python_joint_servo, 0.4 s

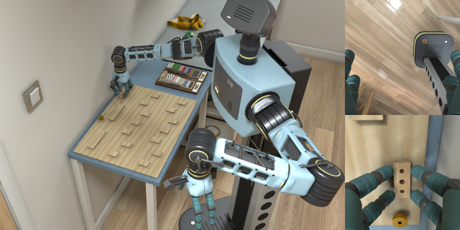R joints -1 53 9 64 54 -80 16, 353 -610 29, 0 0 -100, 75 -66 0, 20, tips 18 -18 131, 19 18 131, -19 18 131, -19 -18 131. L joints 151 79 -131 113 107 -105 122, 384 369 397, 0 0 -100, 0 -100 0, 112, tips 19 66 131, 19 -66 131, -19 -66 131, -19 66 131. Torso joints 790. Base. Camera 676 936 1288, -27 -69 -67, -94 35 2
right.servo_j([-0.023, 0.933, 0.154, 1.122, 0.940, -1.397, 0.271])
right.gripper.move(0.020)
right.move_thumb(0.018, -0.018, 0.131)
right.move_index(0.019, 0.018, 0.131)
right.move_middle(-0.019, 0.018, 0.131)
right.move_ring(-0.019, -0.018, 0.131)
left.servo_j([2.643, 1.386, -2.278, 1.971, 1.870, -1.829, 2.129])
left.gripper.move(0.112)
left.move_thumb(0.019, 0.066, 0.131)
left.move_index(0.019, -0.066, 0.131)
left.move_middle(-0.019, -0.066, 0.131)
left.move_ring(-0.019, 0.066, 0.131)
torso.move(0.790)
base.move(0.000, 0.000, 0.000)

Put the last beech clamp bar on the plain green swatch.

right.servo_j([-0.003, 0.922, 0.137, 1.091, 0.931, -1.379, 0.259])
right.gripper.move(0.000)
right.move_thumb(0.018, -0.012, 0.129)
right.move_index(0.019, 0.010, 0.129)
right.move_middle(-0.019, 0.010, 0.129)
right.move_ring(-0.019, -0.009, 0.129)
left.servo_j([2.641, 1.379, -2.278, 1.969, 1.872, -1.825, 2.131])
